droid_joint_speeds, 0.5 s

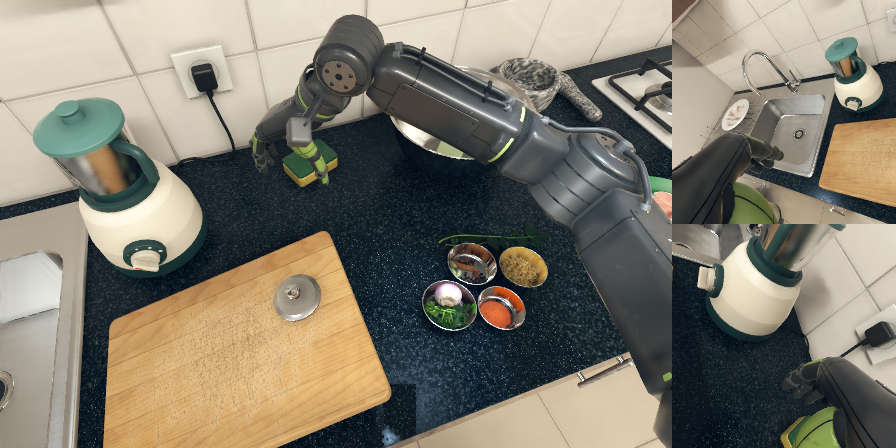R joints 65 66 -45 81 72 -77 4, 544 -464 134, -8 -3 -100, 99 8 -8, 86, tips 15 -4 124, 21 98 126, 4 97 125, -13 98 122, -28 98 106. L joints 146 8 -88 88 108 -95 81, 357 -58 428, 0 0 -100, -100 0 0, 96, tips 15 12 123, 21 -106 124, 4 -106 125, -13 -107 122, -28 -104 102. Torso joints 398. Camera 289 -130 573, 28 -51 -82, -89 -45 -3

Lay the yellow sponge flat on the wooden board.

[0.11, -0.19, 0.04, -0.82, -0.21, 0.28, -0.15, 0.10, 0.000, 0.000, 0.000, 0.000, 0.000, 0.000, 0.000, 0.000, 0.000, 0.000, 0.000, 0.000, 0.000, 0.000, 0.000, 0.00, 0.00, 0.00, 0.00, 0.00, 0.00, 0.00, 0.00, 0.000, 0.000, 0.000, 0.000, 0.000, 0.000, 0.000, 0.000, 0.000, 0.000, 0.000, 0.000, 0.000, 0.000, 0.000, -0.001]
